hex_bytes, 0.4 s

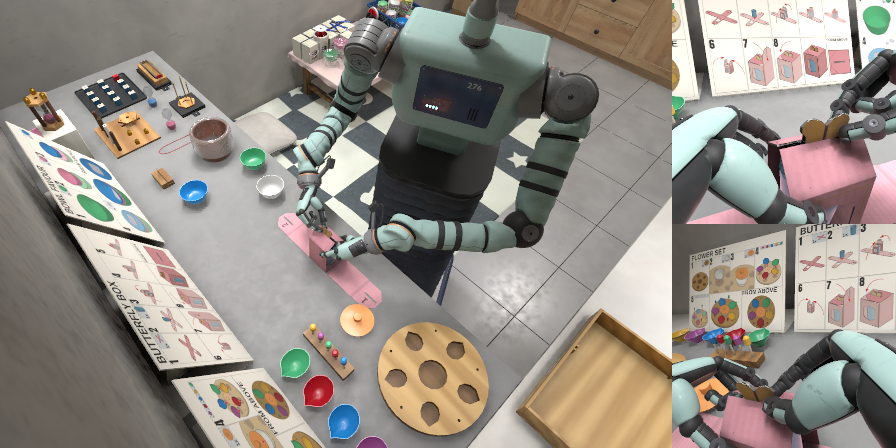R -24 866 623, 58 55 -61, -72 0 -69, 0, tips 13 32 103, 14 46 104, 6 37 53. L 3 908 592, -51 68 52, 72 0 70, 40, tips 14 -3 105, 13 -74 105, 5 -38 53. Base. Camera 992, 1 81 59, 100 -2 0

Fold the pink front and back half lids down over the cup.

8018158068F380C758FFF7F47B78217F38488218008008008058258008DC7F8739B21800800800800800800800800800800800800
